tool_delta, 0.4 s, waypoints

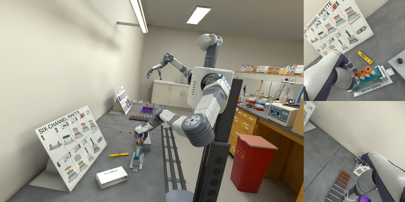R 36 103 1436, 0 100 0, -100 0 -2, 96, tips 15 -12 123, 21 106 124, 4 106 125, -13 107 122, -28 104 102. L -21 449 849, -4 100 -1, 100 4 6, 4, tips 15 -33 125, 15 -60 126, 7 -45 65, -10 -42 58, -22 -42 52. Base. Camera 565, 3 22 98, 99 -12 0

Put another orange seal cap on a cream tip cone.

L499500505500500500496t501492498i501509497m500500500r500501500l500500500 B500500500
